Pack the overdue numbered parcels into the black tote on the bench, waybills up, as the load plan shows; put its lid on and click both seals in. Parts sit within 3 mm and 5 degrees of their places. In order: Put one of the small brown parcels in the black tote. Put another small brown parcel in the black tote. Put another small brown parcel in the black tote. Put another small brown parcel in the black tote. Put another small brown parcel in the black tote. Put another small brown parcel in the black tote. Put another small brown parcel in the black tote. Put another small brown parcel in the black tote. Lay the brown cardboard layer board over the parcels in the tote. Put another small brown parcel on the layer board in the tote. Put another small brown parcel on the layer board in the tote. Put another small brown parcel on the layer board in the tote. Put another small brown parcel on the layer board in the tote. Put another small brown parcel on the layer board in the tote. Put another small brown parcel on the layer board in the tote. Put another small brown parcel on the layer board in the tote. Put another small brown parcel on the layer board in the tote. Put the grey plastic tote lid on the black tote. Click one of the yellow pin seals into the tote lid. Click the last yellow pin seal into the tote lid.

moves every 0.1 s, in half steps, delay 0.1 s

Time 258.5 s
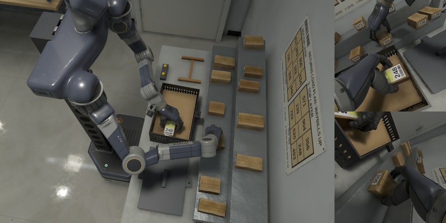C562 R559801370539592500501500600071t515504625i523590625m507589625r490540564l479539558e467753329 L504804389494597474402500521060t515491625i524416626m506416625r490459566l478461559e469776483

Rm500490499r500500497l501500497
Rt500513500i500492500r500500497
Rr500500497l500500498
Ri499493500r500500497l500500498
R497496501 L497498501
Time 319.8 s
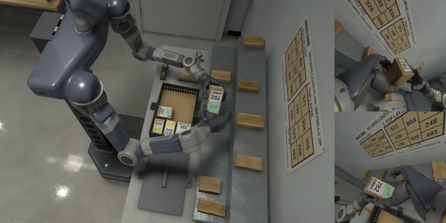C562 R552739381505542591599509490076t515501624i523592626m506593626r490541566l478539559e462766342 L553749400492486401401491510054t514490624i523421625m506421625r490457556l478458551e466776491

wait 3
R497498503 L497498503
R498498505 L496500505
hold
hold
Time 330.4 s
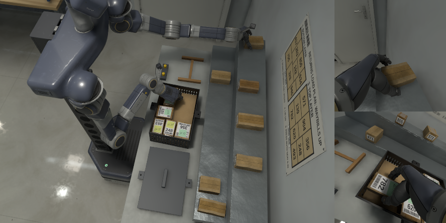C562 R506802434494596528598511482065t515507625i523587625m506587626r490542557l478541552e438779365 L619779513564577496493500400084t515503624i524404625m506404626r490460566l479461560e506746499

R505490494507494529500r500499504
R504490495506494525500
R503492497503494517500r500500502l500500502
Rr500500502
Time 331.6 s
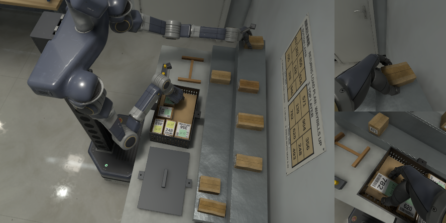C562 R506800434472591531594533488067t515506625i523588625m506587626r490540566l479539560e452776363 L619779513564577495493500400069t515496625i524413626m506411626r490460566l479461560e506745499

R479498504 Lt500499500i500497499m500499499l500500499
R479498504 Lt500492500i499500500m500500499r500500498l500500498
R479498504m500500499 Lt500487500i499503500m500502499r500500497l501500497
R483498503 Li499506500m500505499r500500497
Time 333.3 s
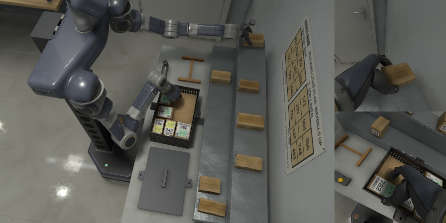C562 R503793434472590533594533489067t515506625i523588625m506588625r490540566l479539560e452776363 L616771511566575493491499400064t515494625i524414626m506414625r490458557l478459552e503747502

R499492497
L499498497
hold
hold
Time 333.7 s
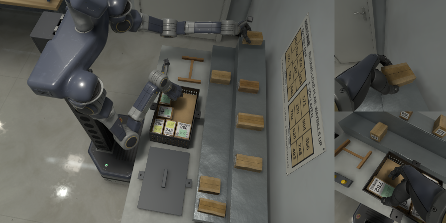C562 R504789433472589535594533490067t515506625i523588625m506588626r490540566l479539560e454775363 L614767510566575491490497401064t515494625i524414626m506414625r490458556l478458551e502748504

hold
hold
R496500498
hold
hold
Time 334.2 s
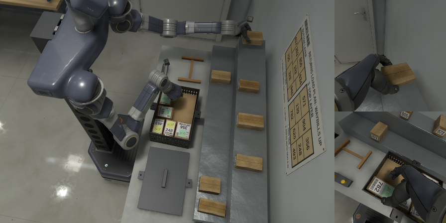C562 R504789433472589535594533490067t515506625i523588625m506588626r490540566l479539560e453775363 L614767510566575491490497401064t515494625i524414626m506414625r490458556l478458551e502748504

hold
R513480486512502497500t500491500i500509500m500509500 L478484475493510492500
R531462474526504496500t500485500i500512501m500515500 L458474451485520485500
R537462471534504498500 L449474438482526481500
R539468471538502497500i500507499 L450478431482528481500e444548508
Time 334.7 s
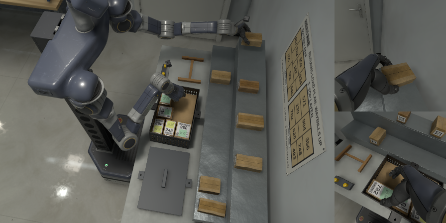C562 R508785431474586544594533491084t515498625i523596626m506596626r490540566l479539560e451776362 L610765505569570483483493402064t515493625i524414626m506414625r490458556l478458551e497753505

R544472471539502496500i500503499 L452482430482528481500e444544503
R544474471537504495500 L454484431480526480500e445542495
R543474473537504497500 L452486430480526480500e445540491
R540472474538504497500 L452484430480528480500
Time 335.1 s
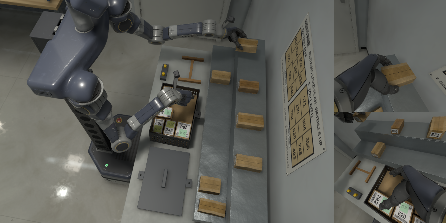C562 R517778426476571567595532499096t515491624i523601626m506603626r490540566l479539560e446777361 L600760489572556459461484409064t515493625i524414626m506414625r490458556l478458551e485763505

R541474472539504496500 L452484430480528480500
R541474472537504495500 L452484430480528480500
R542474475537502495500 L452484430482528481500
R542474475539502496500 L454484431482526481500e453522483
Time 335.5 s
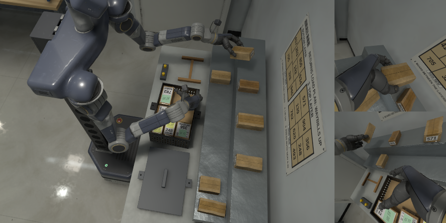C562 R527772421480549585595530506096t515491624i523600626m506603626r490540566l479539560e445777360 L590757473568538438441479422064t515493625i524414626m506414625r490458556l478458551e472771501

R542476475538504497500 L455486429480526480500t502485499m500507500r500499500e455518484
R541476477538504497500 L455486429480528480500
R541474477539504496500 L455486429480528480500
R541474477537504495500 L455484429480528482500
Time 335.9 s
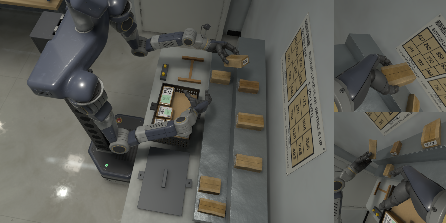C562 R537765416482523596596525512096t515491624i523600626m506603626r490540566l479539560e447777359 L580753457558519421424479439064t515493624i524414626m506414625r490457556l478458551e462776497

R540474479537504497500 L455484429480528482500
R542474479538502497500 L457486430480528480500e478502501
R542476479538502497500 L456486428480528480500e486498511
R542474479538504497500 L456486428482528481500
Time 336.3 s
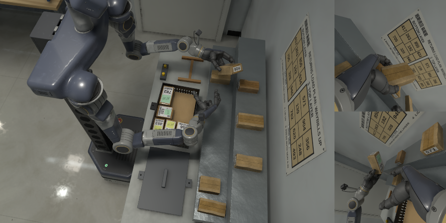C562 R547759412485495599597518516096t515491624i523600626m506603626r490540566l479539560e453775358 L570749441541499409410483459064t515493624i524414626m506414625r490457556l478458551e455777494

R539474480539504496500 L456486428482528481500e500500504
R539474480537504495500 L459486436481524483500e499506482
R539476480537504497500 L472488459488516488500e500504480
R536478483532502497500 L489494486
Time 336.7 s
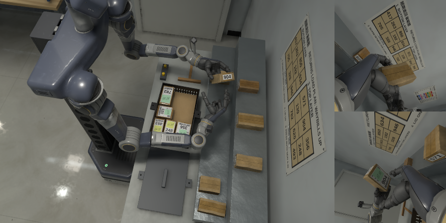C562 R557753407487468594598511518096t515491624i523600626m506603626r490540566l479539560e460772360 L561746425522481404402492479064t515493624i524414626m506414625r490457556l478458551e454778494

R521484492521502498500
R508492497509502500500
L496496500
hold
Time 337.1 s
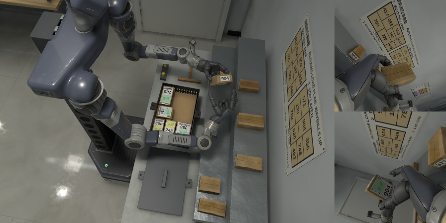C562 R563749404488453587598507518096t515491624i523600626m506603626r490540566l479539560e465770361 L560745424519479404402494482064t515493624i524414626m506414625r490457556l478458551e453778493

hold
R497498501
hold
hold
L497500501
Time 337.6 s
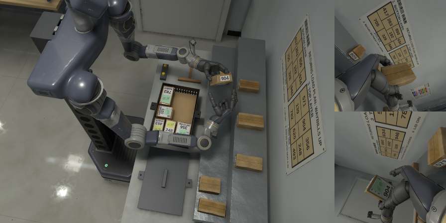C562 R563749404488453587598507518096t515491624i523600626m506603626r490540566l479539560e465770361 L560745424519479404402494482064t515493624i524414626m506414625r490457556l478458551e454778493

R497498503 L497500503
hold
hold
hold
R495490522504500502500
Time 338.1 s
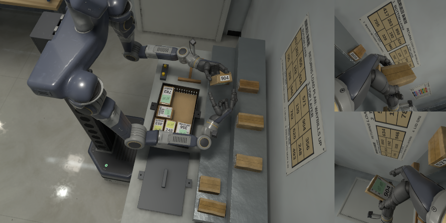C562 R562749405488453587598507518096t515491624i523600626m506603626r490540566l479539560e465770362 L560745424519479404402494482064t515493624i524414626m506414625r490457556l478458551e453778492

R492480542508500501500 Lt502487500i499507500
R491478544 Lm499506499
R492480532
R494486519 Lt501487500
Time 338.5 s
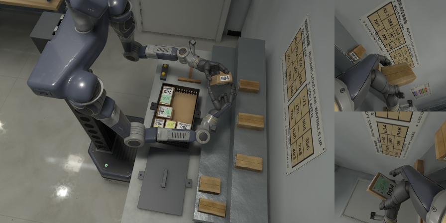C562 R562746412488450586598507518096t515491624i523600626m506603626r490540566l479539560e464771364 L560745424519479404402494482064t516494624i523414626m506414625r490457556l478458551e453778492

R495492511 Li500506500
hold
hold
hold
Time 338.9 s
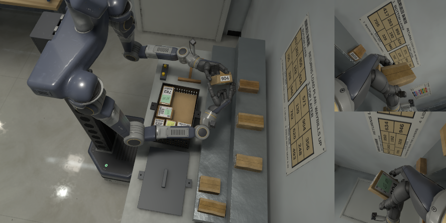C562 R561744415488450586598507518096t515491624i523600626m506603626r490540566l479539560e463771365 L560745424519479404402494482065t516494625i523414626m505414625r490457556l478458551e453778492

hold
hold
Lt500488500m501505500
R499498497
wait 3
Rt500511501i500496500m500493500
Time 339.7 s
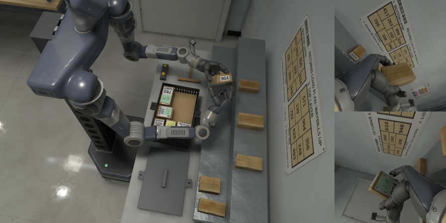C562 R561744414488450586598507518096t515491624i523600626m506603626r490540566l479539560e463771365 L560745424519479404402494482065t515494625i524414626m506414625r490457556l478458551e453778492

Rt500515501i500492500m500489500
Ri500494499m500489500
Rt500510500m500489500
Rt499504500i501495499m500488500
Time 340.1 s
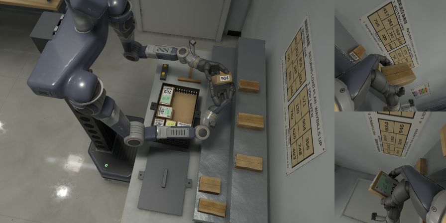C562 R561744414488450586598507518073t516504625i523592627m506593626r490540566l479539560e463771365 L560745424519479404402494482065t515494625i524414626m506414625r490457556l478458551e453778492

Rt500499500i501491500m500495500
Rt500499500i500496500m500500499
Rt500506500i500503500m500499499l500500499
Rt500512500i499503500m500497499r500500497l500500498
